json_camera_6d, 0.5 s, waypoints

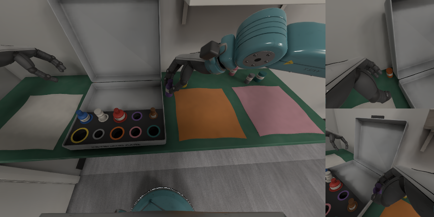R 24 -73 353, -50 63 59, -31 -77 56, 19, tips 15 28 124, 22 62 125, 4 63 125. L -395 -133 406, 49 44 75, 17 80 -58, 53, tips 15 -13 124, 21 -81 125, 4 -81 126. Base. Camera 373, 0 -59 -81
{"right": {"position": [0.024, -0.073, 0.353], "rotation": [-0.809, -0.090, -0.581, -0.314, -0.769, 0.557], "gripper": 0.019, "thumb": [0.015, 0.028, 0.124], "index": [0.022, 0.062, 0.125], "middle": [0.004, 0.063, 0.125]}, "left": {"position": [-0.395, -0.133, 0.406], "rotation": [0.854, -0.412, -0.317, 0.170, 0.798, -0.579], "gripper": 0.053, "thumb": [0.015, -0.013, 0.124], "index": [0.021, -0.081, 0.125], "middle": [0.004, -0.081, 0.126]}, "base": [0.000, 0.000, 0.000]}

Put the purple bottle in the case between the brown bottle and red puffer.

{"right": {"position": [-0.076, -0.037, 0.322], "rotation": [-0.732, 0.038, -0.681, -0.506, -0.700, 0.504], "gripper": 0.004, "thumb": [0.016, 0.038, 0.122], "index": [0.021, 0.056, 0.124], "middle": [0.004, 0.060, 0.124]}, "left": {"position": [-0.395, -0.133, 0.406], "rotation": [0.854, -0.413, -0.317, 0.170, 0.798, -0.579], "gripper": 0.054, "thumb": [0.015, -0.013, 0.124], "index": [0.021, -0.082, 0.125], "middle": [0.004, -0.081, 0.126]}, "base": [0.000, 0.000, 0.000]}
